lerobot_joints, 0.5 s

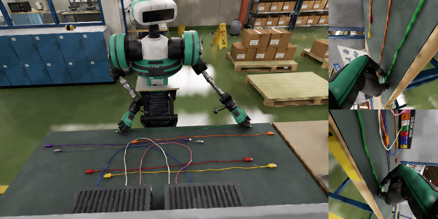R joints -44 18 -27 128 -65 -71 30, 215 -246 13, 4 -71 -70, 100 5 0, 3, tips 15 35 124, 16 62 125, 6 44 70, -10 40 62, -21 40 56. L joints -47 15 31 116 -7 -30 -10, 220 561 13, 0 71 -70, -100 1 1, 3, tips 15 -33 124, 15 -60 126, 7 -44 70, -9 -40 62, -20 -39 56. Torso joints 337. Base. Camera 1079 38 795, -81 0 -59, 2 100 -3
{"right_j1.pos": -43.5, "right_j2.pos": 17.9, "right_j3.pos": -27.1, "right_j4.pos": 128.3, "right_j5.pos": -65.1, "right_j6.pos": -70.6, "right_j7.pos": 29.5, "right_grip.pos": 3, "right_thumb_x.pos": 14.8, "right_thumb_y.pos": 35.1, "right_thumb_z.pos": 124.4, "right_index_x.pos": 16.0, "right_index_y.pos": 61.7, "right_index_z.pos": 125.4, "right_middle_x.pos": 6.2, "right_middle_y.pos": 44.0, "right_middle_z.pos": 69.8, "right_ring_x.pos": -9.6, "right_ring_y.pos": 40.5, "right_ring_z.pos": 61.6, "right_little_x.pos": -20.8, "right_little_y.pos": 40.0, "right_little_z.pos": 56.0, "left_j1.pos": -47.1, "left_j2.pos": 14.8, "left_j3.pos": 31.1, "left_j4.pos": 116.4, "left_j5.pos": -7.2, "left_j6.pos": -29.9, "left_j7.pos": -9.8, "left_grip.pos": 4, "left_thumb_x.pos": 14.8, "left_thumb_y.pos": -33.4, "left_thumb_z.pos": 124.0, "left_index_x.pos": 15.5, "left_index_y.pos": -59.8, "left_index_z.pos": 125.8, "left_middle_x.pos": 6.6, "left_middle_y.pos": -43.9, "left_middle_z.pos": 69.7, "left_ring_x.pos": -9.4, "left_ring_y.pos": -39.8, "left_ring_z.pos": 61.5, "left_little_x.pos": -20.5, "left_little_y.pos": -39.2, "left_little_z.pos": 56.0, "t1.pos": 337.3, "forward.pos": 0.0, "left.pos": 0.0, "turn_left.pos": 0.0}

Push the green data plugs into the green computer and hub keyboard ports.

{"right_j1.pos": -41.2, "right_j2.pos": 19.3, "right_j3.pos": -25.0, "right_j4.pos": 134.7, "right_j5.pos": -58.1, "right_j6.pos": -70.5, "right_j7.pos": 19.4, "right_grip.pos": 0, "right_thumb_x.pos": 16.5, "right_thumb_y.pos": 51.2, "right_thumb_z.pos": 118.3, "right_index_x.pos": 17.8, "right_index_y.pos": 45.4, "right_index_z.pos": 119.2, "right_middle_x.pos": 6.3, "right_middle_y.pos": 44.1, "right_middle_z.pos": 64.0, "right_ring_x.pos": -9.6, "right_ring_y.pos": 40.9, "right_ring_z.pos": 57.3, "right_little_x.pos": -21.2, "right_little_y.pos": 41.1, "right_little_z.pos": 51.9, "left_j1.pos": -48.5, "left_j2.pos": 19.5, "left_j3.pos": 30.8, "left_j4.pos": 122.8, "left_j5.pos": -3.1, "left_j6.pos": -35.6, "left_j7.pos": -11.2, "left_grip.pos": 0, "left_thumb_x.pos": 16.7, "left_thumb_y.pos": -49.8, "left_thumb_z.pos": 119.1, "left_index_x.pos": 18.4, "left_index_y.pos": -42.4, "left_index_z.pos": 119.6, "left_middle_x.pos": 6.7, "left_middle_y.pos": -44.0, "left_middle_z.pos": 64.0, "left_ring_x.pos": -9.9, "left_ring_y.pos": -40.2, "left_ring_z.pos": 57.3, "left_little_x.pos": -20.9, "left_little_y.pos": -40.3, "left_little_z.pos": 52.0, "t1.pos": 337.3, "forward.pos": -0.1, "left.pos": 0.0, "turn_left.pos": 0.0}
